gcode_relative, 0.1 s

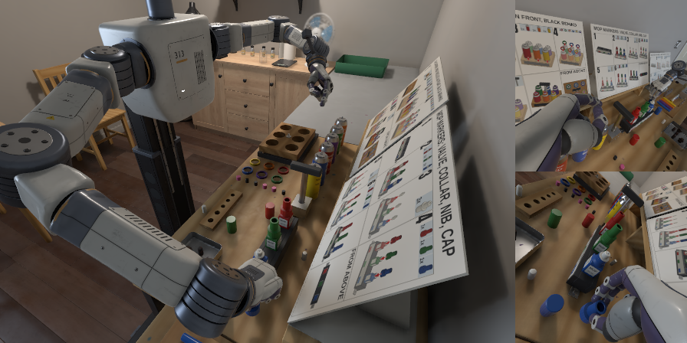R 549 -405 84, 1 0 -100, 9 100 0, 13, tips 15 32 124, 24 60 126, 6 60 125, -10 41 63, -21 39 57. L 455 153 285, -26 -72 -64, -94 34 0, 0, tips 33 -78 95, 28 -110 121, 5 -40 64, -9 -38 59, -22 -37 55. Base. Camera 684 -635 601, -37 71 -60, 89 46 -1

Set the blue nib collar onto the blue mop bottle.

T1 G91 G1 X-2.6 Y8.3 Z11.6 A-0.1 B0.1 C9.5 S0.2
T1 M100 (thumb) 0.5 1.7 -1.1
T1 M100 (index) 0.0 -0.9 -0.4
T1 M100 (little) -0.5 0.0 -1.2
